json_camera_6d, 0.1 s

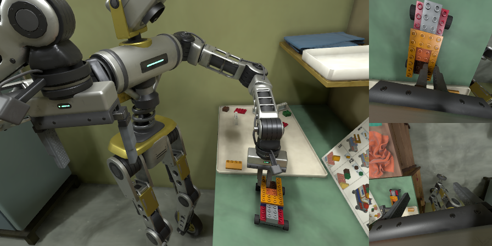R -146 57 348, 10 86 50, -99 8 7, 110. L 263 195 692, 11 86 50, -95 -6 31, 14. Base. Camera 609, -10 -86 -51
{"right": {"position": [-0.146, 0.057, 0.348], "rotation": [-0.018, 0.508, -0.861, -0.995, 0.078, 0.066], "gripper": 0.110}, "left": {"position": [0.263, 0.195, 0.692], "rotation": [-0.298, 0.511, -0.806, -0.948, -0.064, 0.311], "gripper": 0.014}, "base": [0.000, 0.000, 0.000]}

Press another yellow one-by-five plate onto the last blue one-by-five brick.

{"right": {"position": [-0.146, 0.056, 0.348], "rotation": [-0.018, 0.508, -0.861, -0.995, 0.078, 0.066], "gripper": 0.110}, "left": {"position": [0.263, 0.197, 0.694], "rotation": [-0.296, 0.512, -0.806, -0.949, -0.064, 0.308], "gripper": 0.000}, "base": [0.000, 0.000, 0.000]}
